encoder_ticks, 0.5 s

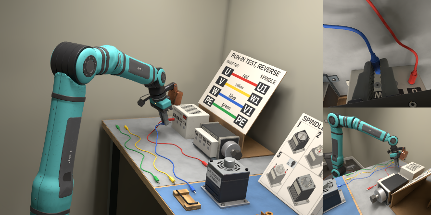R joints -35 7 103 -13 52 35, 672 379 868, 35 3 -94, -10 100 0, 11. Camera -230 -1234 1538, 45 83 -31, 89 -45 8
1652,2125,3222,1905,2643,2451,11

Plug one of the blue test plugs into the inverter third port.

1653,2153,3203,1866,2662,2580,0
